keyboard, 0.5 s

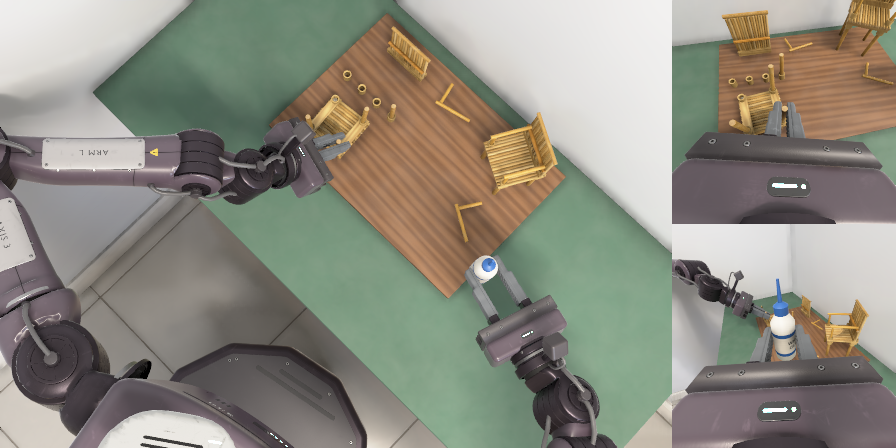R 213 1124 157, -44 18 88, 89 0 45, 31. L 11 1256 383, 66 62 43, 51 6 -86, 7. Base. Camera 1330, 0 98 20, 100 0 0

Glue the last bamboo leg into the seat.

R> x4 L> z15
